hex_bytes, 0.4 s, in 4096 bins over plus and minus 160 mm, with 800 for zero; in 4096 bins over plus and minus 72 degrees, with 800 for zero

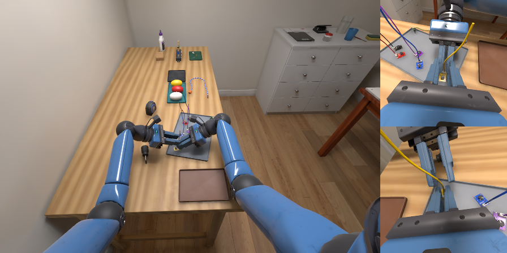R -48 670 533, -83 54 -15, -18 -1 98, 11. L -63 632 533, 83 51 22, 18 13 -98, 24. Camera 707, 0 72 70, 100 0 0

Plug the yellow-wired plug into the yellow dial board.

800800800800800800ECA8037FD805800800800FFF
